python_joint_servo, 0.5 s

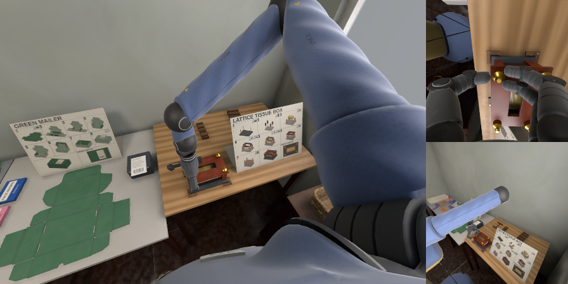R joints 106 22 -123 133 -60 -7 -162, 499 -60 929, -1 0 -100, 100 -5 -1, 23, tips 0 -24 158, 15 22 160, -15 22 160. Torso joints 774. Base. Head -19 48. Camera 131 -30 1588, 63 -22 -75, -33 -94 0
arm.servo_j([1.846, 0.382, -2.153, 2.319, -1.046, -0.114, -2.829])
arm.gripper.move(0.023)
arm.move_thumb(0.000, -0.024, 0.158)
arm.move_index(0.015, 0.022, 0.160)
arm.move_middle(-0.015, 0.022, 0.160)
torso.move(0.774)
base.move(0.000, 0.000, 0.000)
head.move(-0.337, 0.836)

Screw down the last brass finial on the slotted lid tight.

arm.servo_j([1.851, 0.375, -2.162, 2.321, -1.040, -0.122, -2.856])
arm.gripper.move(0.014)
arm.move_thumb(0.000, -0.019, 0.158)
arm.move_index(0.015, 0.017, 0.160)
arm.move_middle(-0.015, 0.017, 0.160)
